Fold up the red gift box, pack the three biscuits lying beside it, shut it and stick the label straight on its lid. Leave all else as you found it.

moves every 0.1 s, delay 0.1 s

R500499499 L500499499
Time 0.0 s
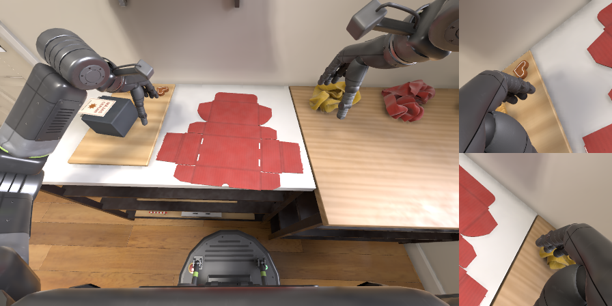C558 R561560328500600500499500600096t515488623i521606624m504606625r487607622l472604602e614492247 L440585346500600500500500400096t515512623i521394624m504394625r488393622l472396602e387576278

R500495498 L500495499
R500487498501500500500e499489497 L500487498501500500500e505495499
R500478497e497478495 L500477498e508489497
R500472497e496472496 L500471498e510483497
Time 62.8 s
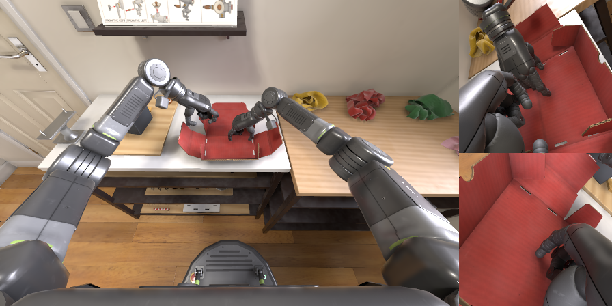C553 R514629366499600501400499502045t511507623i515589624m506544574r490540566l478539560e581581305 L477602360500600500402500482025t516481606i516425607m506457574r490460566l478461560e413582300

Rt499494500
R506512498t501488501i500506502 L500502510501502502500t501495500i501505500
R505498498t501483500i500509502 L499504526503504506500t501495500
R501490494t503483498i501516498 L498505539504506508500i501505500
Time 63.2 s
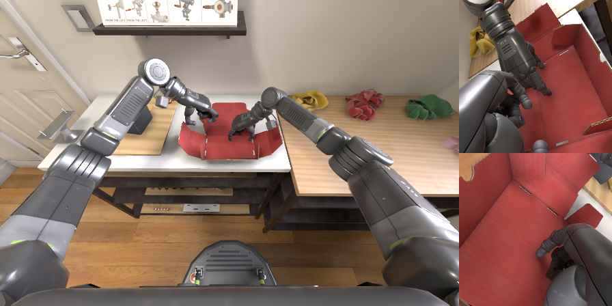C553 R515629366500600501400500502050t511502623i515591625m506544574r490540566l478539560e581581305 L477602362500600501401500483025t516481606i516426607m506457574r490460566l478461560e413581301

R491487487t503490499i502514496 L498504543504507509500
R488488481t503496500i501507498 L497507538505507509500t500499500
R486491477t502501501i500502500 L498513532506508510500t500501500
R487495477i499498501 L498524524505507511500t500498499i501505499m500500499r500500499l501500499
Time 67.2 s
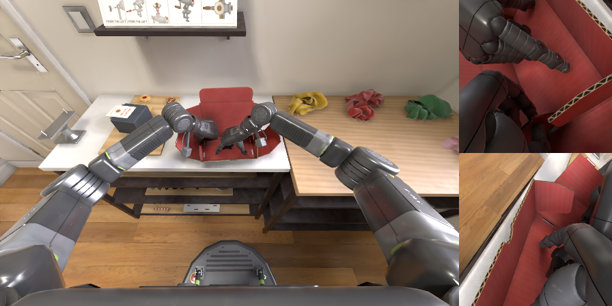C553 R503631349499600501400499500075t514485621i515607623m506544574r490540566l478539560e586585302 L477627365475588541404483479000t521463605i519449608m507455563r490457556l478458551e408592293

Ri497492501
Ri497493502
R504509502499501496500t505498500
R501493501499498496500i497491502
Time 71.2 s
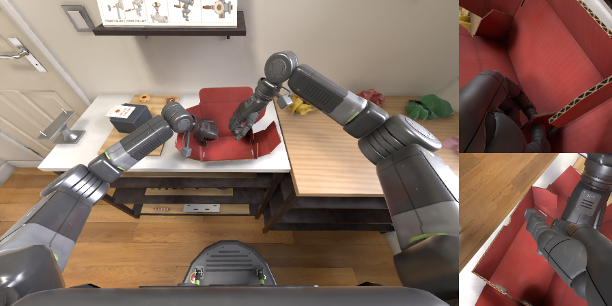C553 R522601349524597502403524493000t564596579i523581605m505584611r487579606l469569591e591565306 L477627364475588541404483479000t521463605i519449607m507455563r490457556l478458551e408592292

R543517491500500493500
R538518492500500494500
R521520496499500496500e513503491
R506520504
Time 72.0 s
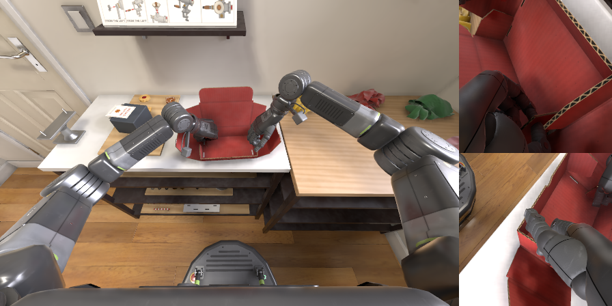C553 R539615351534594502406534494000t564595579i523581605m504582610r487579606l469568591e597569302 L477627364475588541404483479000t521463605i519449607m507455563r490457556l478458551e408592292

R499517517493500499500
R500514511494499498500
R501511506497499498500m500502501
Ri501503502m500503501
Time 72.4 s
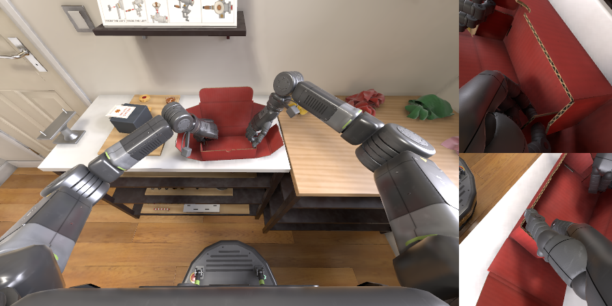C553 R538619357533594495406532491000t564595579i523579604m505583611r487577605l469568591e591570305 L477627364475588541404483479000t521463605i519449607m507455563r490457556l478458551e408592292

R502508501
Rr498502502
Ri500503502
Rr498503502 Lt500481488i504518486
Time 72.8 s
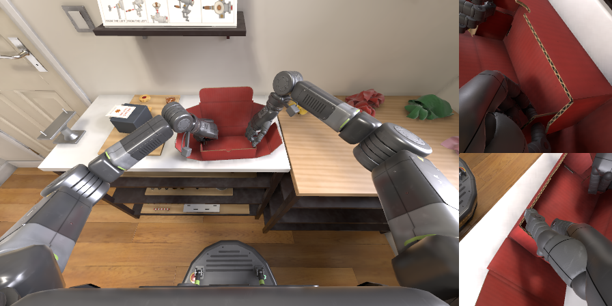C553 R538619358532595495406531490000t564595579i523579604m505584611r488577605l469568591e591570305 L477627364475588541404483479000t521463605i519449607m507455563r490457556l478458551e408592292

Ri501503503 L500506501t500491496i502508495
Rr497503502 L499501501t500501500i500500501
Rm500501500 L500500501i500499500
Rr497503501 L499500501t500502500i500498500
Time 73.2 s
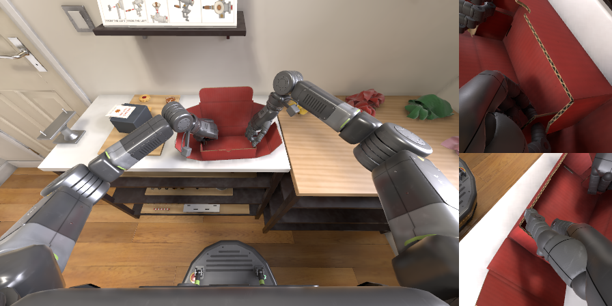C553 R538619358532595495405531490000t564595579i523580605m505585612r488577606l469568591e591570305 L477627364475588540404482479000t521464605i519449608m507455563r490457556l478458551e408591292

Rm500499500 Lt500503501i500497500
Rr497504502 L500500501t500505501i499495500m500500501
Rm500499500 Lt498510501i498487500m500501505r500501502l500501501
Ri500502501 L501498501t497509502m500502507r500502506l501502505
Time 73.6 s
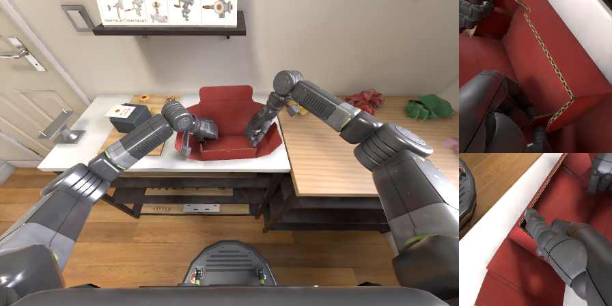C553 R538618358531595496405531490000t564595579i523581606m505585612r487578605l469568591e591570305 L476627364474588540404481479002t521467606i519445608m507455563r490457556l478458551e408591292

L500483498t497506501i499492500m500502507r500502504l500501504
Ri500502500r497504502 L500464493499500500500t498501500m500500506r500501506l500500504
L500458490494501497500t498505500i499493500m500499504r500501505l501501504
L500464488488502493500t498511502i499488500m500499503r500501505
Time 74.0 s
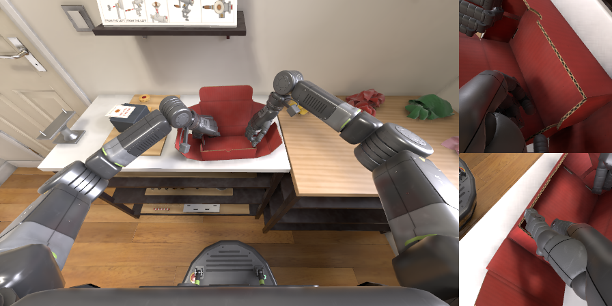C553 R538618358531595496405531490000t564595579i523581606m505585612r487578605l469568591e591570305 L476620362474588539404481480015t517476607i517434608m507457571r490459561l478460555e408589293

Rr497503502 L499473486484503491500t497515510i498484507r500500502l501501503
Ri501501501 L498475484483503490500t498514514i498483515r500500501
Rr497503503 L499476483483503490500t501515513i499486515
L499477483484503490500t501516508i500484509
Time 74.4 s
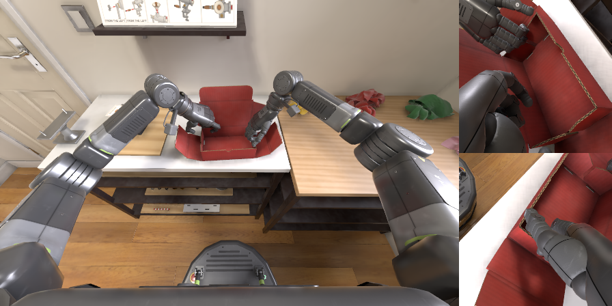C553 R538619358531595496405531490000t564595579i523581605m505585612r487578605l469568591e591570305 L476607356486597522402489486039t515491617i515416616m507456574r490460566l479461559e407584296

L499484489489502493500t501516502i501485502
L499493496t500511499i501489499
Ri501501500 Lt499506498
Rr496504502
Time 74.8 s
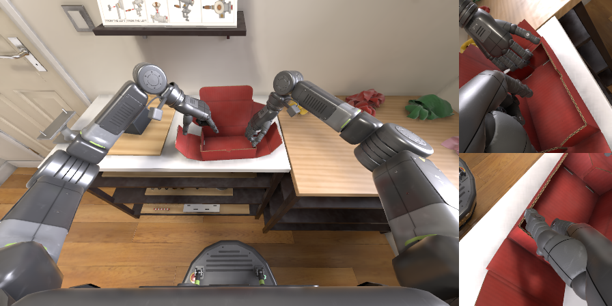C553 R538618358531595496405531490000t564595579i523581605m505585612r487577606l469568591e591570305 L476601350497600507401497490070t516511624i515395624m507456574r490460566l479461560e406582296

hold
Rr497505502 L501500501
Ri500501501 Li501500500m499500508r500501503
Li503500500m498492528r500502518l501504509
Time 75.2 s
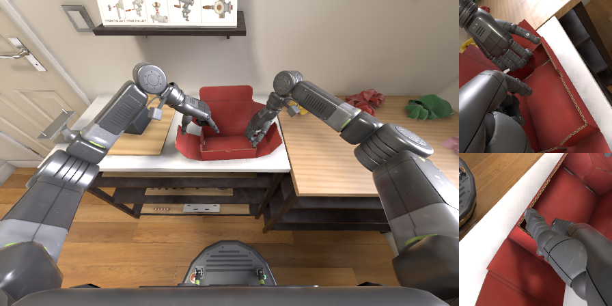C553 R538618358531595496405531490000t564595579i523580604m505585612r486578606l469568591e591570305 L476601350496600507401497490072t515512623i516395624m507456574r490460566l479461560e406582296

Li505500500m498466546r498482546l500495533
Lm498443540r496445552l496466547
Ri500501501 Lm500454522r497441535l491436532
Lm500473503r500457509l494446511
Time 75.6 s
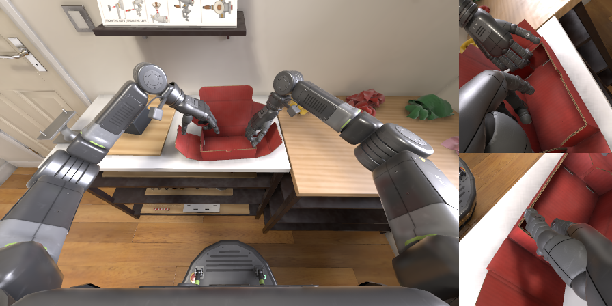C553 R538618358531595496405531490000t564595579i523580605m505585612r486578606l469568591e591570305 L477601350496600507401497490093t515512623i520395624m504414625r487428621l478444604e406582296

Lm500487499r501481498l497470496
Ri500501501r498504503 Lr501488498l500488495
Lm500495500l500493497
hold
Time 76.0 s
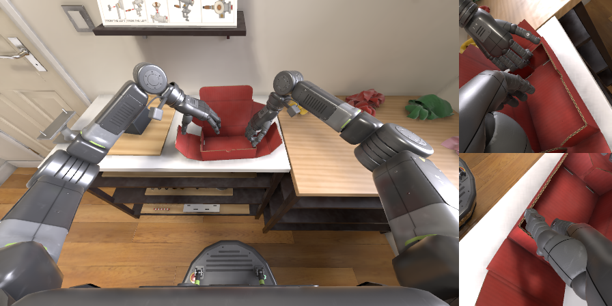C553 R538618358531595496405531490000t564595579i523580605m505585612r486578606l469568591e591570305 L477601350496600507401497490096t515513623i521395624m504395625r488397622l472399604e406582296

hold
hold
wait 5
L493498502499500498500t500496501i500503501m500502500r500501500l500501501
L486495503498500496500t500487502i500512502m500507501r500507500l500506503
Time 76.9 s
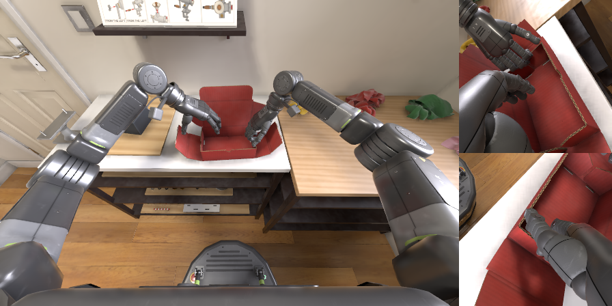C553 R538618358531595496405531490000t564595579i523580605m505585612r487578606l469568591e591570305 L476600350497600507401498490096t515512623i521395624m504394625r488393622l473397603e406582296

L481493504498500494500t500483501i500516501m500513500r500512500l500509505
L482493503498500494500t500485500i500513500m500512500r500511500
Ri501501500 L482493503498500494500t500488500i500511500m500511500r500512500l500508503
L483494503498500494500t500488500i500512500m500512500r500512500l500510502
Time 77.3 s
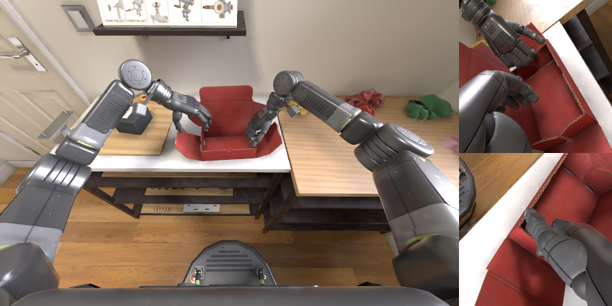C553 R538618358531595496405531490000t564595579i523580605m505585612r487578606l469568591e591570305 L468597351506600504401506490067t515493624i521413625m504408625r488407622l473409608e402582293

L483494503499500494500t500485500i500512500m500512500r499512500l500512501
L482495504499500494500t500487500i500512500m500512500r499512500
L482497503498500495500t500490500i500512500m500512500r500512500l499504498
L481499502498500495500t500492500i500512500m500512500r500512500l499506499
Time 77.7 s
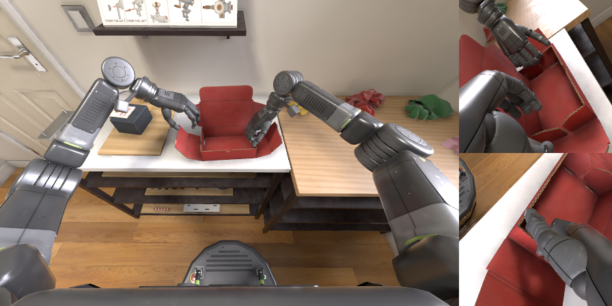C553 R538618358531595496405531490000t564595579i523580605m505585612r487578606l469568591e591570305 L461595352514599502402514490036t515477624i521428625m504424625r487423622l473421610e398582290

L482501501499500495500t500492500i500505500m500512500r500512500l500510500
L482502501500500496500t500493500i500505500m500507500r500511500l500512500e490500491
Rr498505502 L482504501500500497500t500497500i500504500m500505500r500506500l500505500e490500491
Ri500501501 L483505500500500497500t500501500i500501500m500501500r500503500l500505500e491501491
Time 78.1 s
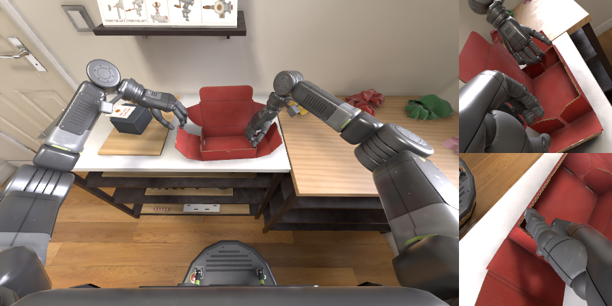C553 R538618358531595496405531490000t564595579i524580605m505585612r487578606l469568591e591570305 L455596352520598502403520490019t515470624i521436626m504435625r487436622l472432609e395583288

L483507500500500497500t501491497i500505498m500504499r500501500
L484507500500500497500t500499500i500501500m500502500
L484509499500500497500t501494498i500504499m500502499
L485509499500500497500t502486496i500508498m500504499
